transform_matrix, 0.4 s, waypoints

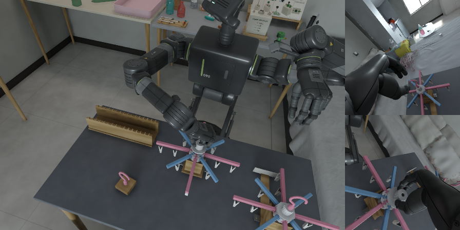R 489 53 176, 1 1 -100, -60 80 0, 23, tips 15 27 124, 24 64 126, 7 66 125, -10 43 56, -22 42 51. L 466 297 420, 34 7 -94, -87 -37 -34, 23, tips 15 -27 125, 24 -65 126, 7 -66 125, -10 -40 66, -22 -39 59. Base. Camera 1001 114 861, -64 -23 -73, -39 92 6
right matrix: -0.802 -0.597 0.007 0.489 -0.597 0.802 0.011 0.053 -0.012 0.004 -1.000 0.176; gripper: 0.023; thumb: 0.015 0.027 0.124; index: 0.024 0.064 0.126; middle: 0.007 0.066 0.125; ring: -0.010 0.043 0.056; little: -0.022 0.042 0.051
left matrix: 0.369 -0.867 0.336 0.466 -0.927 -0.368 0.067 0.297 0.065 -0.336 -0.940 0.420; gripper: 0.023; thumb: 0.015 -0.027 0.125; index: 0.024 -0.065 0.126; middle: 0.007 -0.066 0.125; ring: -0.010 -0.040 0.066; little: -0.022 -0.039 0.059
base: 0.000 0.000 0.000

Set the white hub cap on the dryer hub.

right matrix: -0.802 -0.597 0.005 0.485 -0.596 0.802 0.022 0.050 -0.017 0.014 -1.000 0.166; gripper: 0.008; thumb: 0.017 0.040 0.121; index: 0.023 0.057 0.124; middle: 0.006 0.061 0.123; ring: -0.011 0.043 0.056
left matrix: 0.369 -0.867 0.336 0.466 -0.927 -0.368 0.068 0.298 0.065 -0.336 -0.940 0.420; gripper: 0.024; middle: 0.007 -0.066 0.126; little: -0.021 -0.039 0.058
